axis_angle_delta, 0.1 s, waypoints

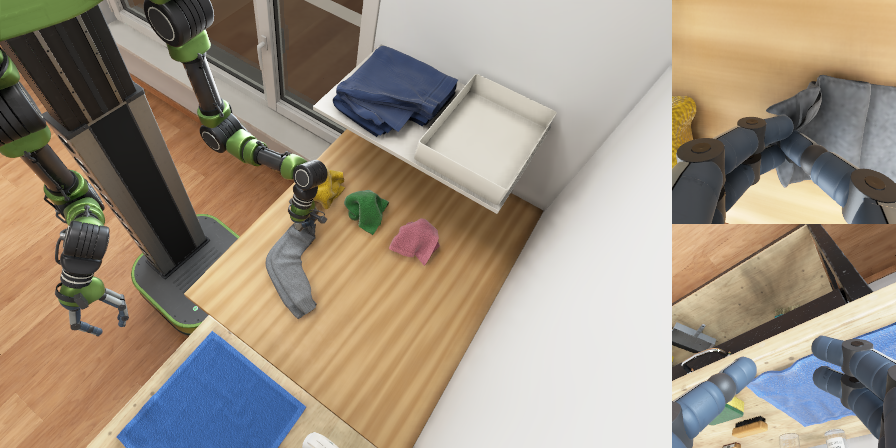R 376 -362 231, 40 -11 -91, 33 94 4, 37, tips 0 -27 146, 12 27 146, -12 27 146. L 468 240 53, -1 24 -97, 7 -97 -24, 0, tips 0 6 146, 12 -3 146, -12 -5 148. Base. Camera 953 -297 1241, -30 43 -85, 77 64 5

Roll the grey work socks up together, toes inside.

right position: 0.0 0.0 0.0; rotation: 0.13 -0.79 -0.60 0.7; gripper: 3.8; thumb: 0.0 0.0 0.0; index: 0.0 0.0 0.0; middle: 0.0 0.0 0.0
left position: 0.1 -0.4 -0.8; rotation: 1.00 0.06 0.01 14.0; thumb: 0.0 -3.2 -2.2; index: 0.0 2.3 -1.4; middle: 0.0 2.7 -1.6
base: 0.0 -0.1 0.0
